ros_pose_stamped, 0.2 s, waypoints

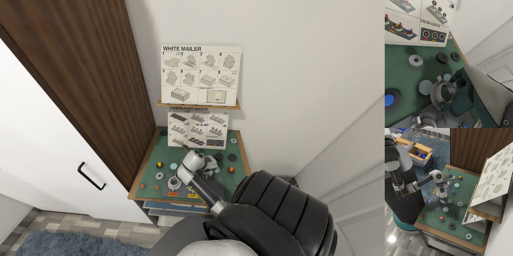R 283 -386 84, 0 0 -100, -13 -99 -1, 29, tips 15 17 124, 15 77 125, 6 45 63, -10 42 56, -22 42 51. Base. Head -43 42. Camera 52 -61 754, 54 -50 -67, -68 -73 0
pose: {position: {x: 0.2830, y: -0.3856, z: 0.0842}, orientation: {x: -0.998, y: 0.065, z: -0.002, w: 0.002}}
gripper: {position: 0.0289}
thumb: {thumb_x: 0.0149, thumb_y: 0.0170, thumb_z: 0.1242}
index: {index_x: 0.0145, index_y: 0.0771, index_z: 0.1252}
middle: {middle_x: 0.0061, middle_y: 0.0447, middle_z: 0.0631}
ring: {ring_x: -0.0102, ring_y: 0.0425, ring_z: 0.0559}
little: {little_x: -0.0219, little_y: 0.0419, little_z: 0.0509}
base: {forward: 0.0000, left: 0.0000, turn_left: 0.000}
head: {pan: -0.749, tilt: 0.732}

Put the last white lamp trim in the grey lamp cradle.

pose: {position: {x: 0.2296, y: -0.3714, z: 0.0780}, orientation: {x: -0.998, y: 0.068, z: 0.001, w: 0.000}}
gripper: {position: 0.0135}
thumb: {thumb_x: 0.0165, thumb_y: 0.0396, thumb_z: 0.1192}
index: {index_x: 0.0171, index_y: 0.0552, index_z: 0.1204}
ring: {ring_x: -0.0102, ring_y: 0.0425, ring_z: 0.0558}
little: {little_x: -0.0216, little_y: 0.0419, little_z: 0.0508}
base: {forward: -0.0002, left: 0.0001, turn_left: 0.000}
